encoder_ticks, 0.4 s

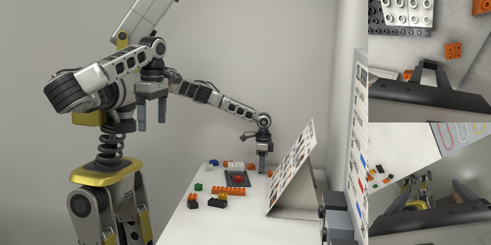R joints 113 68 -78 134 -59 107 -109, 270 -240 370, 0 0 -100, 0 -100 0, 110. L joints 30 71 -49 61 -97 68 -2, 368 588 20, 0 0 -100, -22 98 0, 31. Torso joints 475. Base. Camera 934 -1533 687, -39 89 -21, 91 40 1
3334,2826,1164,3571,1373,3269,810,110,2392,2857,1496,2746,944,2820,2021,31,475,0,0,2048

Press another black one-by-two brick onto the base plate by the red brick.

3334,2827,1164,3571,1372,3269,809,110,2389,2899,1500,2818,951,2837,2046,20,475,0,0,2048
